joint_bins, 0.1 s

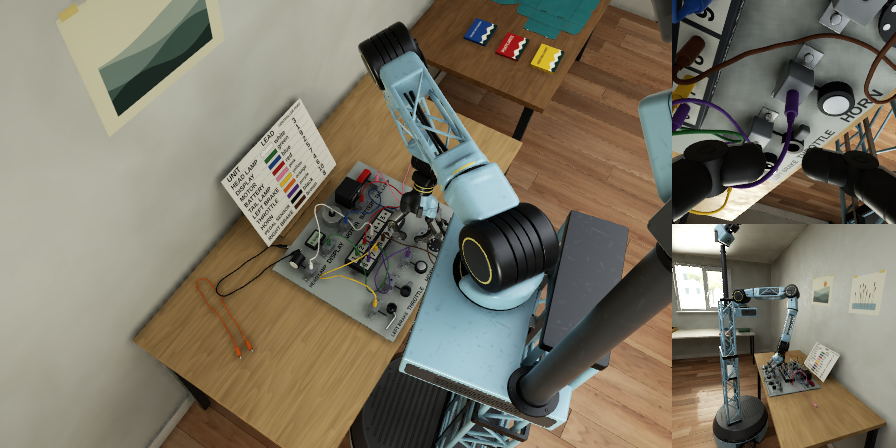R joints 43 81 -21 106 65 39 48, 277 -332 124, -4 45 -89, -97 -23 -7, 23, tips 0 -24 158, 30 124 157, 0 22 160, -30 120 161. Torso joints 946. Base. Camera 167 583 1657, 19 -49 -85, -93 -38 0

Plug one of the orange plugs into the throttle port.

138 117 137 140 138 117 99 39 128 128 128 128 128 128 128 128 128 128 127 129 128 128 128 128
